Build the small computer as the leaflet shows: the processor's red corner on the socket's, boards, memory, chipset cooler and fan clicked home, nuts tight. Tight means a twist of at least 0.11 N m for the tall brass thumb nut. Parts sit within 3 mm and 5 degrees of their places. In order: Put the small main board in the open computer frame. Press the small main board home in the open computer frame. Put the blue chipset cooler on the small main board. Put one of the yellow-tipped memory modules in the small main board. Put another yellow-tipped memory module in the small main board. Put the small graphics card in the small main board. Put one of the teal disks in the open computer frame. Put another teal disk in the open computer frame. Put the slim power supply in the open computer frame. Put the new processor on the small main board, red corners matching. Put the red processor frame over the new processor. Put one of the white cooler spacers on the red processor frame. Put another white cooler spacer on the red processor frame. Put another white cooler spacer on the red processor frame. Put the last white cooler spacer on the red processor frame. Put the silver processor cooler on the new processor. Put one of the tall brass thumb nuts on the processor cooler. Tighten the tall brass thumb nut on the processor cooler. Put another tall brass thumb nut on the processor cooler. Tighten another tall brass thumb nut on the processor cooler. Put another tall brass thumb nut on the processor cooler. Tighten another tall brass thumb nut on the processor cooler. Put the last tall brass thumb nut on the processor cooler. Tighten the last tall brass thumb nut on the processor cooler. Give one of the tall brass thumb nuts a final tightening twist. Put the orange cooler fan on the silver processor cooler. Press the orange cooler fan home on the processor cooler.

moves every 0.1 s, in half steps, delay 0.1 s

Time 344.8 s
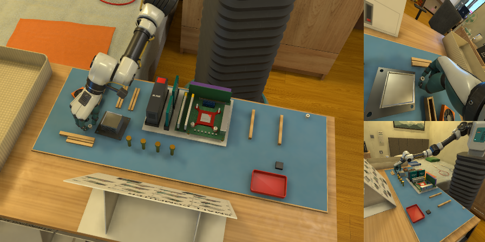C556 R440769425499600500434500425004t515534625i516562625m507544574r490540566l479539560e498705511

Rt500505500i500496500
Rt500503499i500498499
Ri500497499m500500498r500500499l500500498
R503488503r500500498
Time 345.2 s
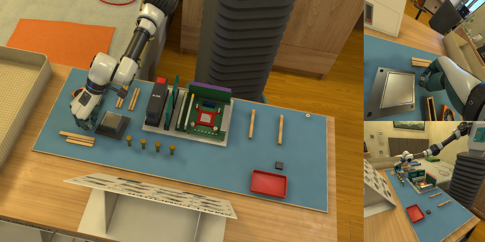C556 R440769425499600500434500425001t515536625i516561626m507544574r490540566l479539560e498705511

R503476503m500500497l500500498
R502472504r500501498
hold
hold
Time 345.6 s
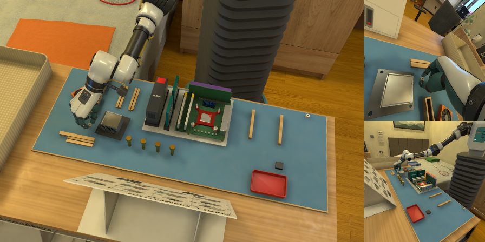C556 R440766425499600500434499425001t515536625i516560625m507544571r490541563l479539557e496705513

R503496503
hold
R503492503
R506476504
R513456505
